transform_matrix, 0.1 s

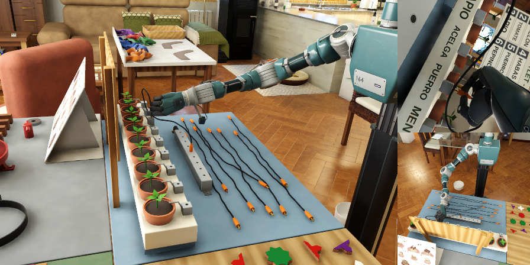R 749 -363 928, 74 -61 -28, 64 77 2, 0, tips 17 37 105, 18 57 108, 7 46 62, -10 44 55, -22 42 51. Base. Camera 998 842 1414, -32 -85 -42, -94 33 5
matrix: -0.204 0.642 0.739 0.749 0.192 0.767 -0.613 -0.363 -0.960 0.017 -0.280 0.928; gripper: 0.000; thumb: 0.017 0.037 0.105; index: 0.018 0.057 0.108; middle: 0.007 0.046 0.062; ring: -0.010 0.044 0.055; little: -0.022 0.042 0.051
base: 0.000 0.000 0.000

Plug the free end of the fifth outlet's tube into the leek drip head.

matrix: -0.159 0.736 0.658 0.749 0.219 0.676 -0.703 -0.365 -0.963 0.032 -0.269 0.928; thumb: 0.018 0.045 0.101; index: 0.020 0.048 0.102; middle: 0.007 0.045 0.062; ring: -0.010 0.043 0.055
